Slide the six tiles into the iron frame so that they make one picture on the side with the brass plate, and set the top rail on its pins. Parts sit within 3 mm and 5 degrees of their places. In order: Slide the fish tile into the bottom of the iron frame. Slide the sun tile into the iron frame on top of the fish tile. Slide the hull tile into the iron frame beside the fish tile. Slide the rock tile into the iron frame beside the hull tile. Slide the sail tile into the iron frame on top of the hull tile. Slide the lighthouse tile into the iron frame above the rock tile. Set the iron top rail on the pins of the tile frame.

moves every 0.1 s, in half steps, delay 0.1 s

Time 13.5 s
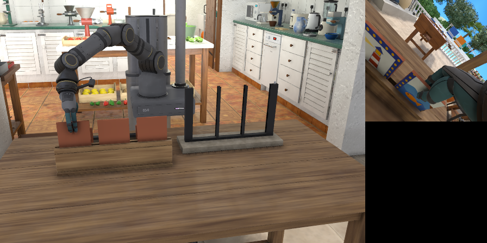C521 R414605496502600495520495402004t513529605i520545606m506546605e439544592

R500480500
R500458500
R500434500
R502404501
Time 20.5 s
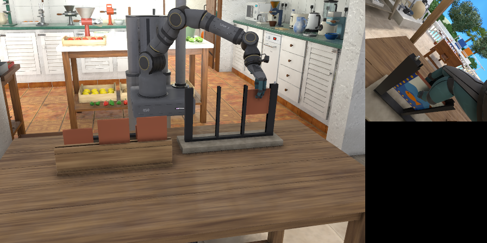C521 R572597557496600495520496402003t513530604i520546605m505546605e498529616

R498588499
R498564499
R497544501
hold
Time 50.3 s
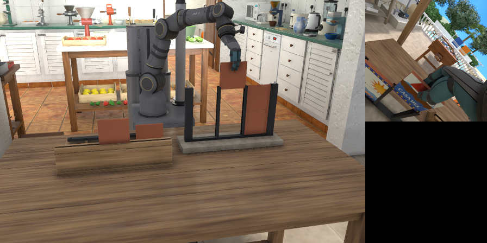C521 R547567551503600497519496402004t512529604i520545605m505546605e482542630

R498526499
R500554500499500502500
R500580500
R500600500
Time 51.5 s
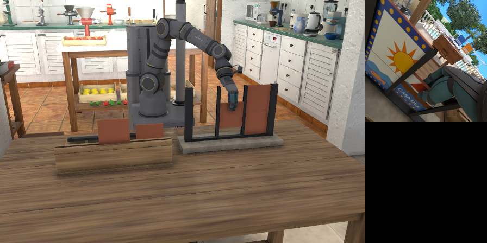C521 R547609552501600496519496402003t512529604i520545605m505546605e484542631

R498544499
hold
R498510499
R498502499
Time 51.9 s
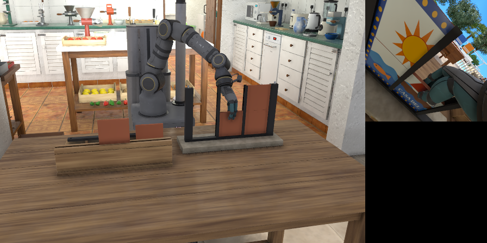C521 R547615552502600496519496402003t512529604i520545605m505546605e486542631

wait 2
R498496499t501506498i500497499m500498499
R498488499t499500500i500499500m500499500
R498472499t500499500i500501500m500501500
R498452499t500499500i500502500m500502500
R498418499496500498500t500498500i500503500m500503500
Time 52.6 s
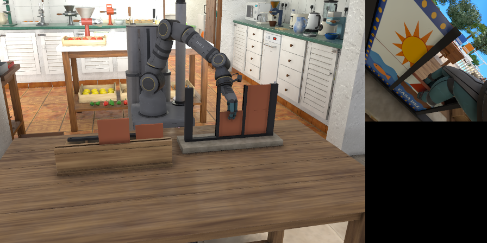C521 R547613552502600496519496402006t512527604i520546606m505547606e485542631

R498388499490500498500t500498500i499503500m500503500
R497358501482500497500t500492500i500510500m500510500
R495342502474498494500i500510500m500510500
R477340499470490488500t501495500
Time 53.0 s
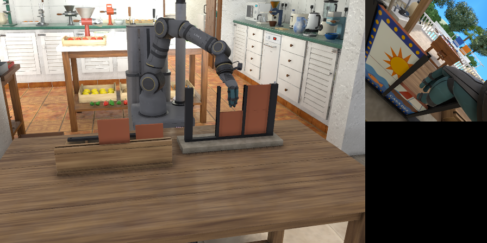C521 R547596552503600490519490402018t512523604i520553606m506553606e479540633

R453350494470482479500
R412380483474466468500
R377414474480454459500e334504525
R346448465489448459500e314524506
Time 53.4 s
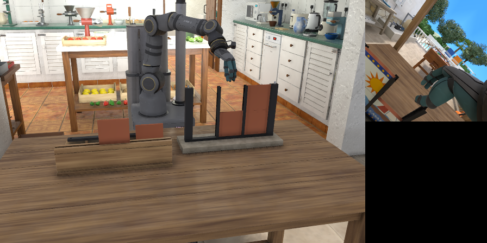C521 R542575551513597477525475407026t513520604i520558606m506559606e467538636

R333476460494450463500e305550481
R329498458492464473500
R329512458482480480500
R329520463470498490500
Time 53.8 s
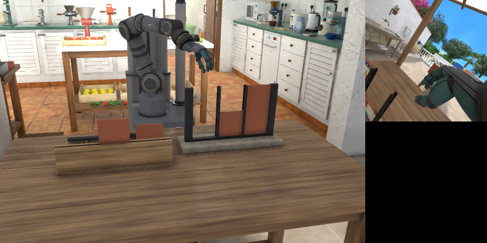C521 R515568545540589478543461419026t513520604i520558606m506559606e432546636

R332526466461512495500
R336538468458518502500
R341548467461522506500
R345562467474518507500
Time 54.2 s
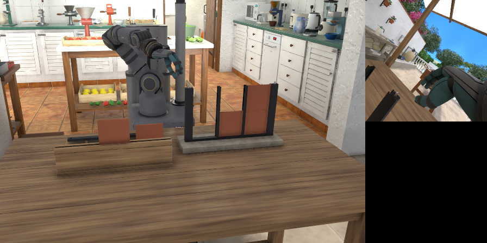C521 R489572539541581459538444426026t513520604i520558606m506559606e418557645

R349574467484516507500
R355584469491518507500
R359590469494522509500
R373586472495530511500
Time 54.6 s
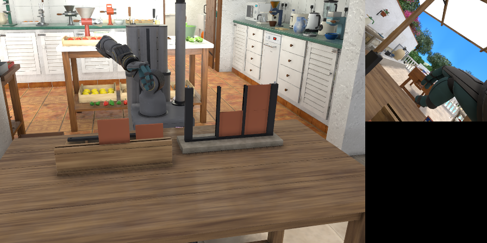C521 R468582534535578448534438429026t513520604i520558606m506559606e411565648

R389576474495534511500
R415558481495532511500
R441540487496526509500
R464522492
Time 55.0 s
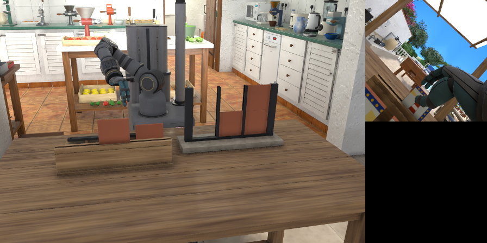C521 R448595530521578441524437426026t513520604i520558606m506559606e412564651

hold
hold
R501502498502502501500
R501500498
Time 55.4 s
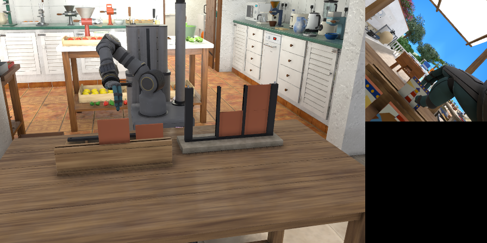C521 R444597529516578439522437425026t513520604i520558606m506559606e414563652

hold
hold
R499502497506500502500
R500508496512502503500
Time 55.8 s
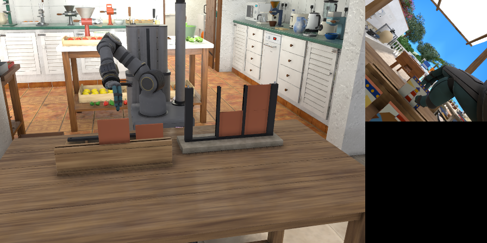C521 R444597529515578440521438425026t513520604i520558606m506559606e415562651

R497516492526502506500
R494524489536504508500
R491532485547506511500
R488538482553506513500e535462441
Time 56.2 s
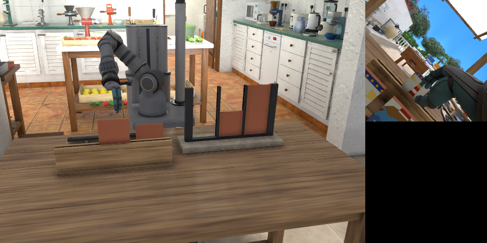C521 R443600528512586450522449417026t513520604i520558606m506559606e417558649

R486542481557508513500e533468429
R486542481557508513500
R487542484551508512500
R491542485541506510500
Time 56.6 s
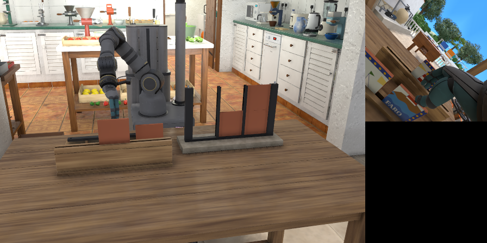C521 R441608526504598482521481404026t513520604i520558606m506559606e423553636

R494550489529504508500
R497558492518502503500
R499558497
R500552500
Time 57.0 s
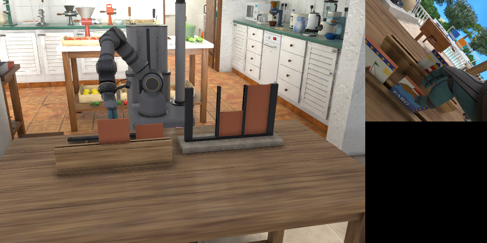C521 R440616525501600495520495402026t513520604i520558606m506559606e424553629

R500534500
hold
hold
hold
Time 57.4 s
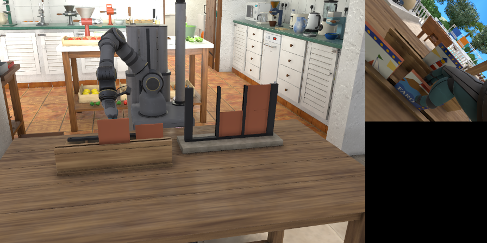C521 R440621525502600495520495402026t513520604i520558606m506559606e424553628

hold
hold
hold
R503500499
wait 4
Rt500506500i500494500m500494500
hold
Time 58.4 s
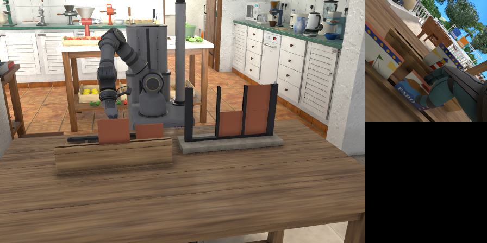C521 R440621525502600495520495402026t513520604i520558606m506559606e424553627

Ri500493500m500494500
Rt500504500i500493499m500494499
Rt500504500i500493499m500494499
Rt500504500i500494500m500494500
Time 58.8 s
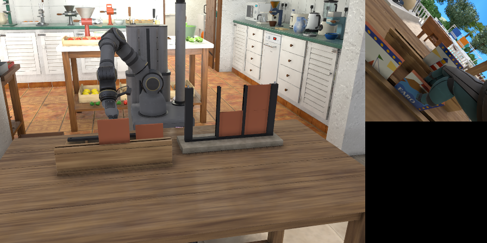C521 R440621525502600495520495402011t513526604i520549605m506551605e424553627

Rt500504500i500495500m500495500
Ri500499500m500495500
Rt500502499i500498499m500499499
Rt500507497i499496498m499498498
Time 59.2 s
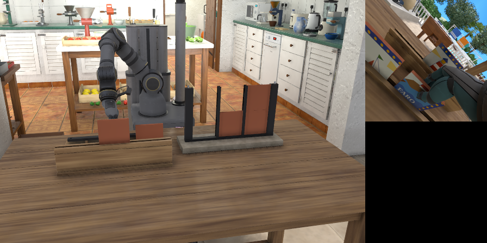C521 R440621525502600495520495402005t513528605i520546606m506546606e424553628

Rt501512496i499494498m499496497
Rt501513496m499495498
R500492500i498494498m500495498
R502482501
R500462500
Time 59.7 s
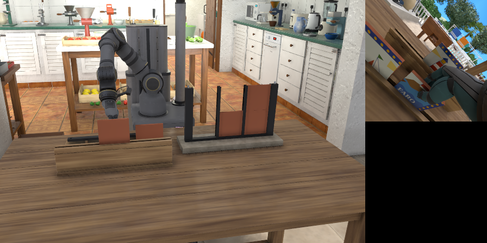C521 R440621525502600495520495402004t513529604i520545606m505546605e424553628

R500440500i499493497
R500410500
R503382499
R508358501
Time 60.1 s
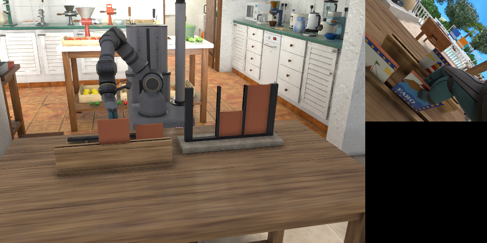C521 R440613525501600495520495402003t513529604i520545605m506546605e425552629

R520344504
R537340509
R557344514
R579356519
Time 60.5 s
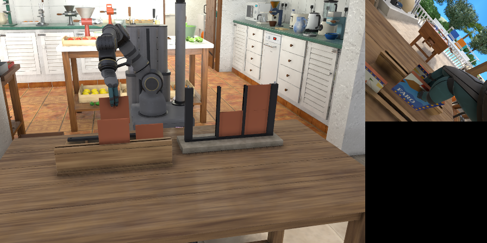C521 R443587526501600495519495402003t513529604i520545605m506546605e431548631

R600370526
R617388530e559472503
R633408535e562474506
R644428539e562476506
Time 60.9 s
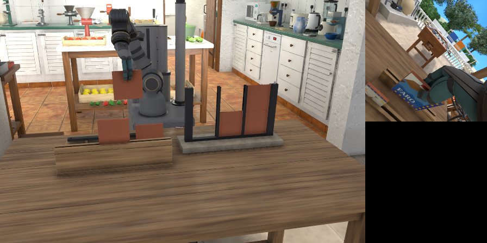C521 R456569529501600495519495402003t513529604i520545605m506546605e438544632

R652444540e566478507
R658458543e567480506
R660472541e569484505
R662482542e572486503
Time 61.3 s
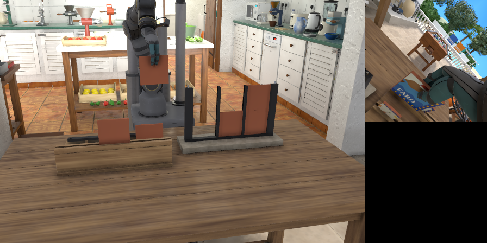C521 R479558536501600495519495402003t513529604i520545605m506546605e448540633

R662490542
R654494541
R640498538
R613500531
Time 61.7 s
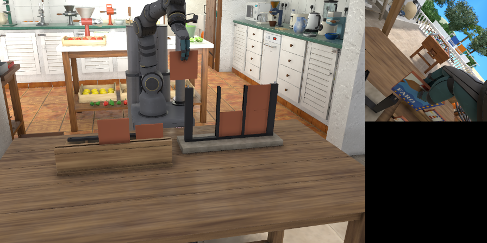C521 R507556543501600495519495402003t513529604i520545605m506546605e463538634

R582500522
R549500513
R526500506
hold
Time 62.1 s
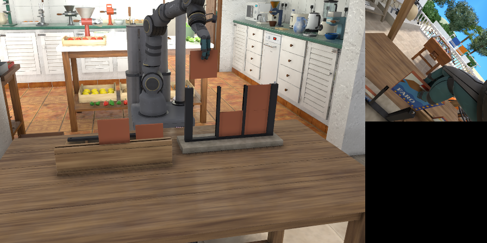C521 R521556547501600495520495402003t513529604i520545605m506546605e470538634

hold
hold
Rt503512496i498494498m499494497
hold
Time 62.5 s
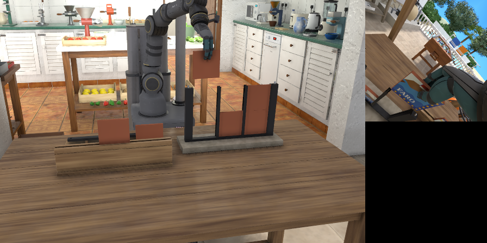C521 R522556547501600495520495402003t513529604i520545605m506546605e471538634

hold
R496498498
R494498498
hold
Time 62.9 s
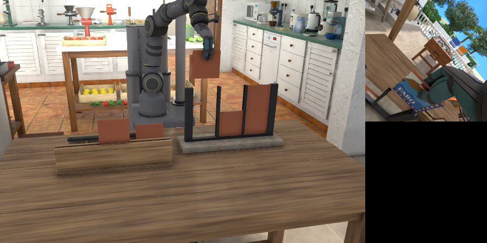C521 R522556547501600495520495402003t514529604i520545606m505545605e471538634

R496498498
hold
hold
R499514497501496498500
R501528498501492498500t501512496m500495497
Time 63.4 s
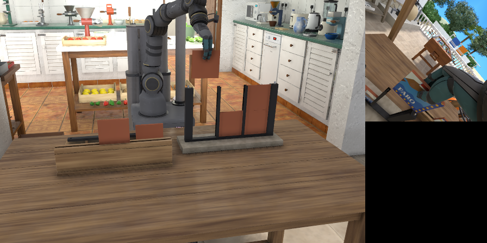C521 R521556547501600495520495402003t514529604i520545606m505545605e470538634

R501536498
R501534498
R498530499
R498530499
